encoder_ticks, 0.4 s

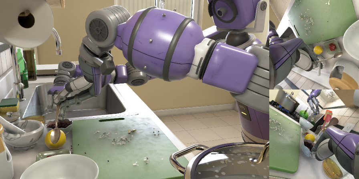R joints 97 26 -44 44 -66 75 105, 664 -111 43, 11 48 -87, 19 85 50, 0, tips 15 38 124, 17 52 126, 6 44 68, -10 41 61. L joints 126 42 -79 82 -75 68 58, 651 128 177, 82 -22 -52, 53 61 59, 0, tips 15 -40 124, 24 -52 126, 7 -53 125, -10 -43 55. Torso joints 387. Camera 630 708 360, -25 -93 -27, -97 26 1
3147,2343,1550,2553,1292,2901,3244,0,15,38,124,17,52,126,6,44,68,-10,41,61,3486,2531,1146,2986,1191,2820,2710,0,15,-40,124,24,-52,126,7,-53,125,-10,-43,55,387

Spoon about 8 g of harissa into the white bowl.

3147,2343,1550,2553,1292,2901,3243,0,15,43,123,17,47,125,6,44,68,-10,41,61,3438,2498,1174,3073,1166,2733,2620,0,17,-55,118,21,-43,123,6,-46,122,-10,-43,56,387
